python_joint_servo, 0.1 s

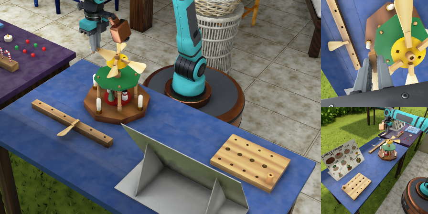R joints 3 12 72 1 95 -91, 778 -39 305, 1 1 -100, -100 5 -1, 11. Camera 1942 958 1230, -67 -40 -62, -54 84 5
arm.servo_j([0.059, 0.215, 1.253, 0.013, 1.657, -1.582])
arm.gripper.move(0.011)

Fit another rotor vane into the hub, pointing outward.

arm.servo_j([0.024, 0.138, 1.328, 0.015, 1.679, -1.966])
arm.gripper.move(0.000)
